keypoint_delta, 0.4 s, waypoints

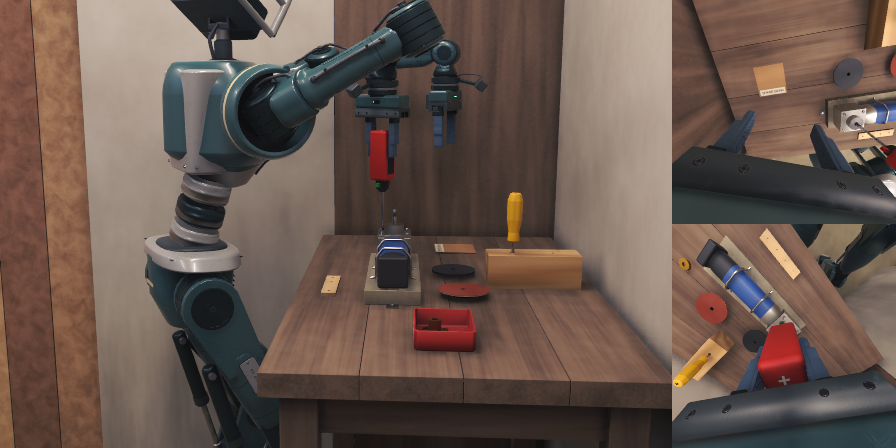R 100 173 1786, 0 100 1, -82 0 57, 42. L 264 170 2002, 1 100 -1, -45 0 -89, 78. Base. Camera 448, 0 18 98, 100 0 0

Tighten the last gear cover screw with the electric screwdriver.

R500513500491500505508500494 L500500500 B500500500
